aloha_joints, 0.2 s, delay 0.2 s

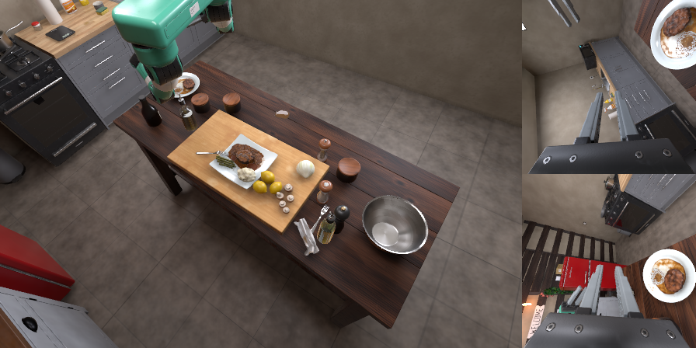R joints 62 45 50 -108 93 -7, 425 -503 1303, 82 47 -32, -17 -32 -93, 22. L joints -31 35 71 39 -44 40, 493 -221 1304, 49 -81 -33, -2 36 -93, 22. Torso joints 587. Base. Camera -628 801 2119, 26 -49 -83, -92 -38 -6
[-0.541, 0.603, 1.238, 0.685, -0.767, 0.695, 0.27, 1.077, 0.786, 0.871, -1.891, 1.626, -0.121, 0.28, 0.587, 0.000, 0.000, 0.000]

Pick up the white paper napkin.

[-0.540, 0.599, 1.244, 0.683, -0.771, 0.697, 0.27, 1.077, 0.781, 0.879, -1.891, 1.627, -0.117, 0.28, 0.587, -0.033, 0.029, 0.080]
